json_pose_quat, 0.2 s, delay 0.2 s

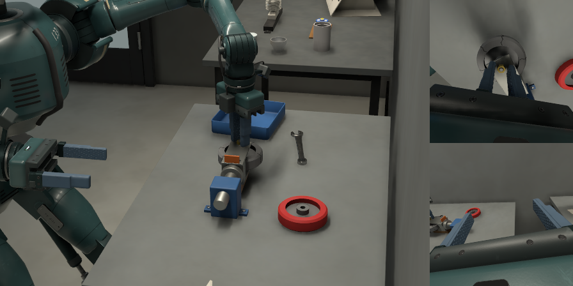R 438 -263 239, 92 38 -8, 39 -91 12, 110. L 499 181 96, -1 0 -100, 89 -46 -1, 23. Base. Camera 1096 -1073 804, -41 79 -46, 89 45 -3
{"right": {"position": [0.438, -0.263, 0.239], "rotation": [0.090, -0.710, -0.187, -0.673], "gripper": 0.110}, "left": {"position": [0.499, 0.181, 0.096], "rotation": [0.002, -0.854, -0.521, 0.004], "gripper": 0.023}, "base": [0.000, 0.000, 0.000]}

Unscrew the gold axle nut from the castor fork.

{"left": {"position": [0.499, 0.181, 0.095], "rotation": [0.000, -0.996, -0.092, 0.005]}}
